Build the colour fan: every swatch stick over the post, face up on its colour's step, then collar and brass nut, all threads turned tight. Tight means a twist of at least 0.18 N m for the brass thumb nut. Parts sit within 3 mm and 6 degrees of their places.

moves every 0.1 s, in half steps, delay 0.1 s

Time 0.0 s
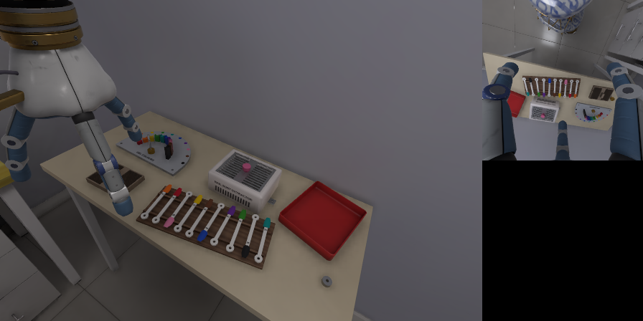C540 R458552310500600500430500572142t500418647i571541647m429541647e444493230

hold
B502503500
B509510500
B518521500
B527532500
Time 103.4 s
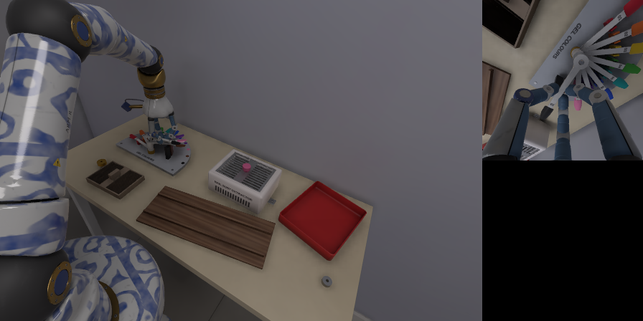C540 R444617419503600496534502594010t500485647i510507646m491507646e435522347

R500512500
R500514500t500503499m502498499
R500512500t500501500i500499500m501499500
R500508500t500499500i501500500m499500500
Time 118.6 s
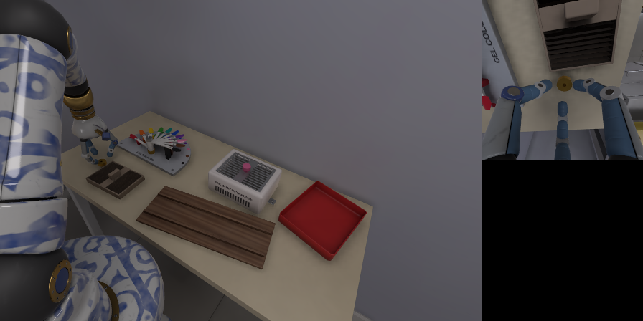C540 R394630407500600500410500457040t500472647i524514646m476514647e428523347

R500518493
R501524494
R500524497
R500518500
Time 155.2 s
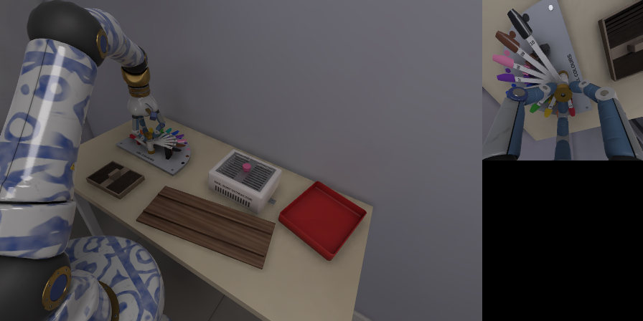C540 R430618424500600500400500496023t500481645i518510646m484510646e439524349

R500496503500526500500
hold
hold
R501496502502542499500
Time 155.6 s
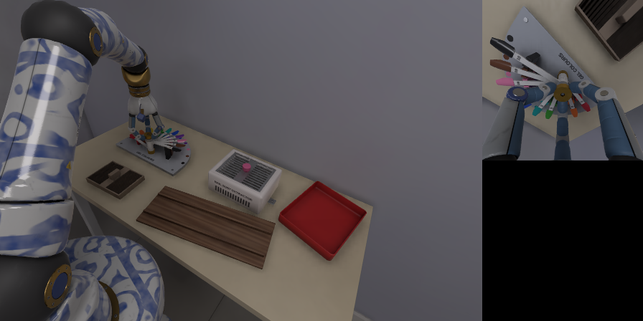C540 R430618424500600499403500524023t500480645i518510646m484509646e438524349

R501496502502582499500
R500496503503602500500i490494495
R501496502503604500500
R501496502503604500500e469500498
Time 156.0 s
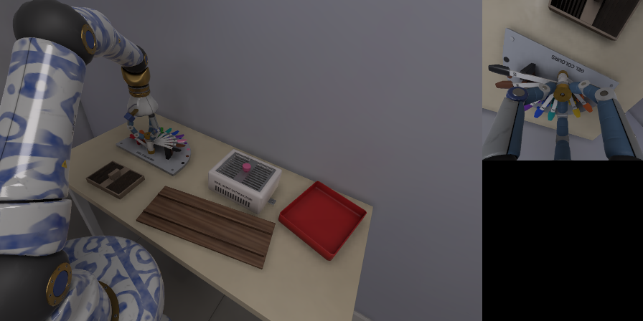C540 R431618424500600500423500564023t500480645i517510646m483509646e435524349

R501496502500606500500
R498496501500604500500
R498496501503602500500
R500496500503604500500t500508496i492495496m506495497
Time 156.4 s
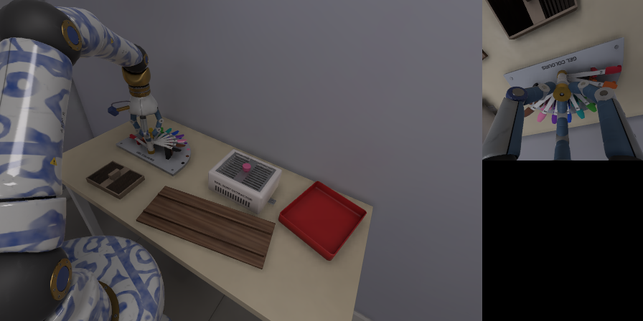C540 R431618424500600499486501599023t500479646i517509646m483509646e429525349

R500496500500596500500
R498498501500562500500
Rt500508497i491499497
Rt500509497m506493497
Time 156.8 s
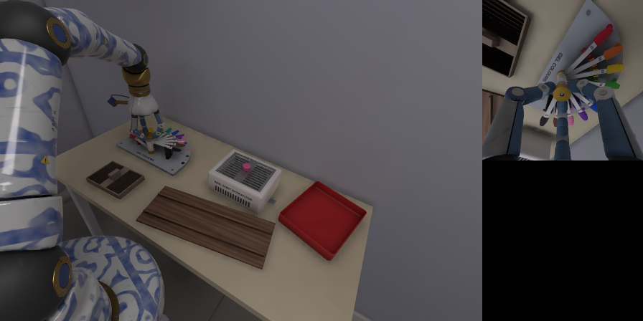C540 R431618424500600499547500588023t500479645i517507645m483509646e425525348

R501498502500500500500
hold
R503498500500506500500t500511495i491498496m509491494
R503498500500540500500t500514494i488496494m513489492
R501498502502578499500t500514493i487496494m514488492
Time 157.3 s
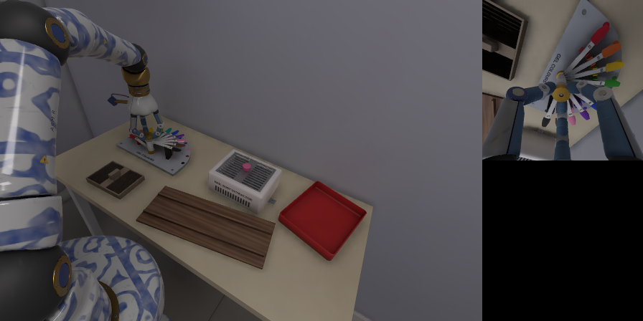C540 R430618424500600500550500586023t500479646i516507645m482509646e425526348

R501498502503598500500m513488492
R500498500503596500500i485500494m511485492
R501498502500562500500i484504494m509481491e481508501
R503498500500526500500i484506495m507477492
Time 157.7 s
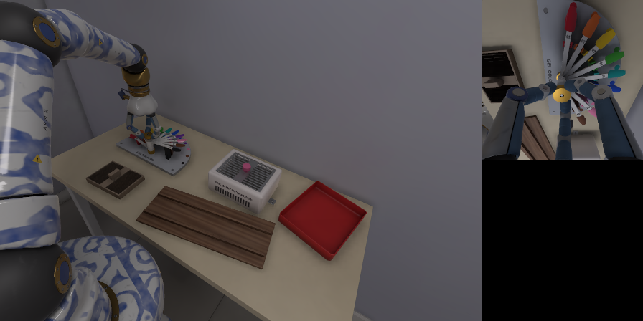C540 R430618424500600500590500543022t500480645i517502644m486515646e421526348

Ri488501496m507477491
Ri491499496
R499500496500506500500
R499500496500538500500
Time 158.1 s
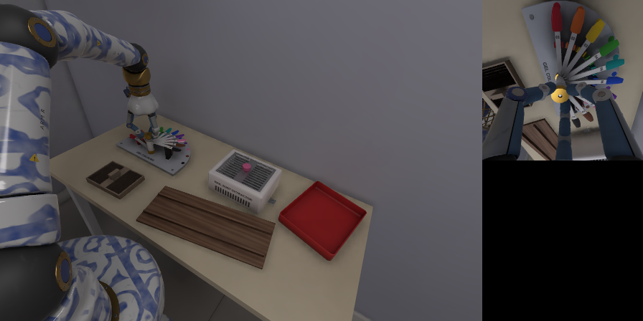C540 R431618425500600500595500532021t500480645i512508644m486514646e420527348

R499498496498568501500t500515493i492499497
R499498496498554501500
R498498494500524500500
R497498495t500514494i490502497
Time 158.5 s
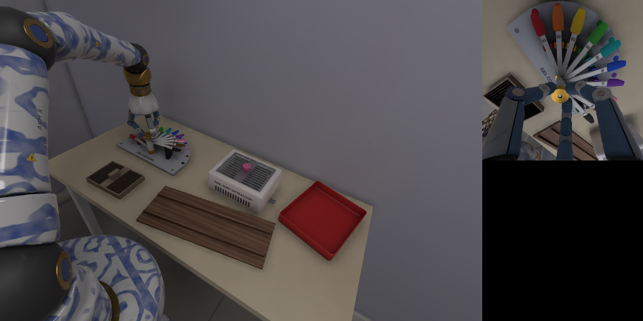C540 R431618425500600500600500500020t500480645i514506644m489516645e419528348

hold
R495498496498502501500t500517492i490497496m505474491
R495498496498516501500t500519490i492494495m505473490
R495498496500528500500i493493495
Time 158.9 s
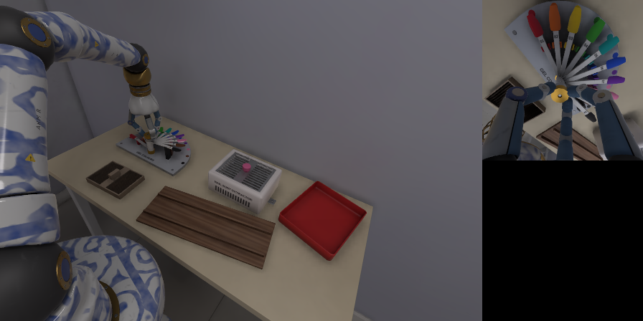C540 R431618425500600500600500498020t500479646i510511644m490516645e418528348

R495498496500522500500t500518491
hold
hold
Rt500514493i493496496m503480493
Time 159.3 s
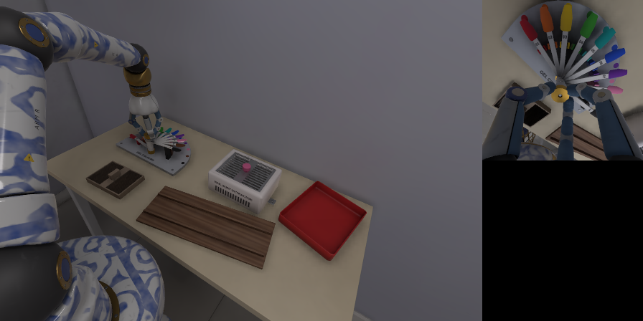C540 R431618424500600500599500485020t500479646i512509644m492516644e418528348

Rt500505498i498499499m502495498
Rt500499500i501500500m499500500
Rt500498500i501500500m498500500
Rt500497500i501500500m497499500
Rt500497500i501500500m497499500
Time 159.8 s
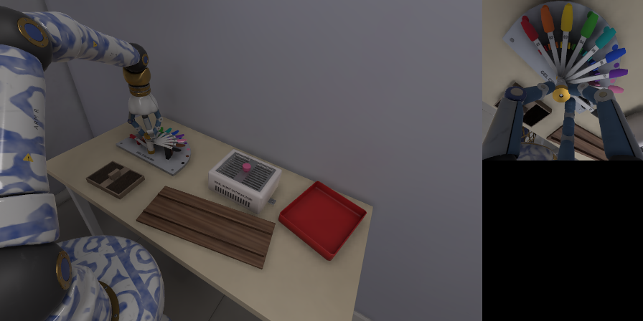C540 R431618424500600500599500484025t500478646i514511645m492520644e418528348

Rt500497500i503501499m495499500
Rt500499500
Rt500501500m497499500
Rt500501500
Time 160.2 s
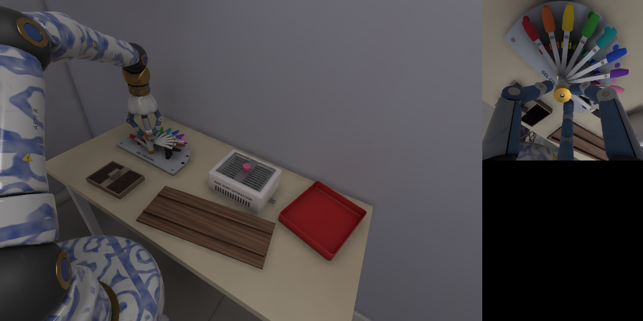C540 R431618424500600500599500484030t500475646i516512644m487520645e417528348

Rt500498500i505502501m495500501
R500488500t500491501i511505502m487501502
R502470499t500485501i516508502m482503502
R502444496t500482501i518509502m480505501
R501422487t500485500i515508501m484505500
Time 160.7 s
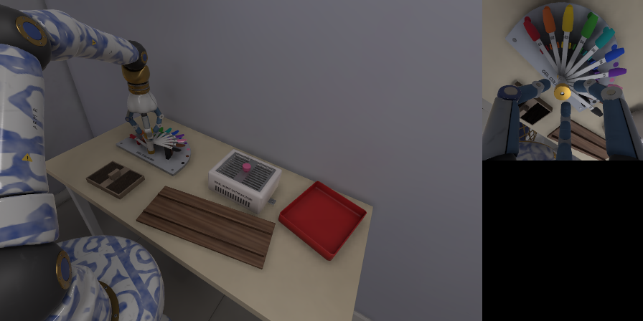C540 R431615424500600500599500484048t500467646i526516646m475520646e418527347

R501418463m489503500
R503428439
R505444431
R504458436e497454443
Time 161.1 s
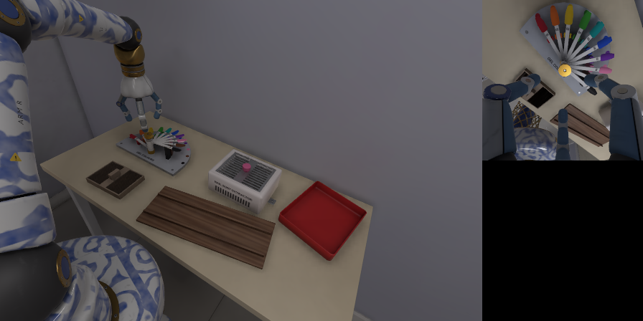C540 R431599417500600501599500484079t500452646i540524647m459524647e419517339

R504472453497502500500i501500500
R504484470
R502494486
hold
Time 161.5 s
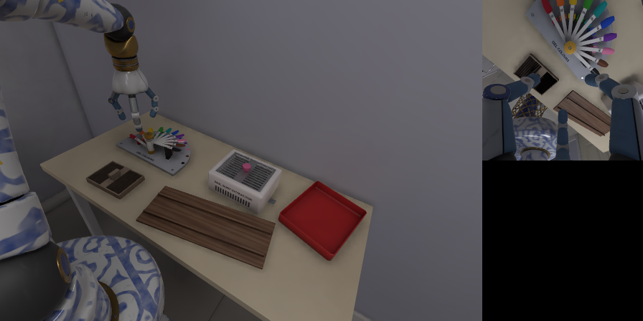C540 R432593407500600500599500484080t500452646i541524647m459524647e418510329

hold
hold
hold
hold
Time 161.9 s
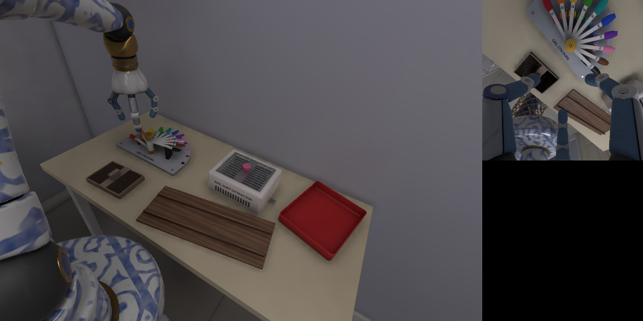C540 R432593407500600500599500484080t500452646i541524647m459524647e418509329

hold
hold
hold
hold
